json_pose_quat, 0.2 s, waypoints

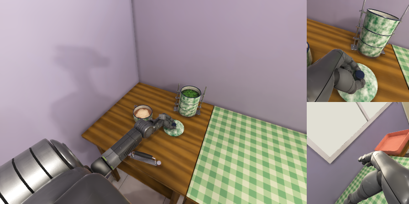R 320 -426 1224, 77 59 -26, 61 -79 5, 96, tips 15 -12 123, 21 106 124, 4 106 125, -13 107 122, -28 104 102. L 519 273 812, 49 -59 -64, -78 -62 -3, 9, tips 15 -29 125, 16 -64 126, 6 -44 72, -10 -41 64, -22 -39 58. Base. Head 38 42. Camera 61 51 1439, 58 46 -67, 62 -78 -1
{"right": {"position": [0.320, -0.426, 1.224], "rotation": [0.181, -0.745, -0.271, -0.582], "gripper": 0.096, "thumb": [0.015, -0.012, 0.123], "index": [0.021, 0.106, 0.124], "middle": [0.004, 0.106, 0.125], "ring": [-0.013, 0.107, 0.122], "little": [-0.028, 0.104, 0.102]}, "left": {"position": [0.519, 0.273, 0.812], "rotation": [0.173, 0.813, -0.398, 0.388], "gripper": 0.009, "thumb": [0.015, -0.029, 0.125], "index": [0.016, -0.064, 0.126], "middle": [0.006, -0.044, 0.072], "ring": [-0.010, -0.041, 0.064], "little": [-0.022, -0.039, 0.058]}, "base": [0.000, 0.000, 0.000], "head": [0.669, 0.729]}

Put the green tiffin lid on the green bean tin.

{"right": {"rotation": [0.181, -0.745, -0.272, -0.583]}, "left": {"position": [0.520, 0.273, 0.836], "rotation": [0.167, 0.814, -0.400, 0.386], "gripper": 0.000, "thumb": [0.017, -0.051, 0.118], "index": [0.019, -0.041, 0.118], "middle": [0.006, -0.044, 0.069], "ring": [-0.010, -0.041, 0.061], "little": [-0.021, -0.040, 0.055]}, "head": [0.666, 0.726]}
